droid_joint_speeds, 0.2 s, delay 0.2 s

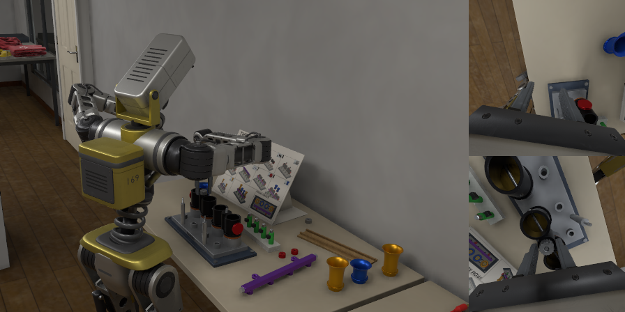R joints 83 5 -95 86 -97 84 -151, 409 50 148, 0 0 -100, -79 61 0, 35. L joints 113 60 -126 119 -87 71 102, 379 260 182, 0 0 -100, 74 -67 0, 50. Torso joints 473. Base. Camera -1026 -1138 931, 76 56 -33, 60 -80 2

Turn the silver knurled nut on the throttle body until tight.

[-0.03, 0.00, 0.04, 0.00, -0.03, 0.03, 1.03, 1.00, 0.00, 0.00, 0.00, 0.00, 0.00, 0.00, 0.00, 0.55, 0.000, 0.000, 0.000, 0.00]
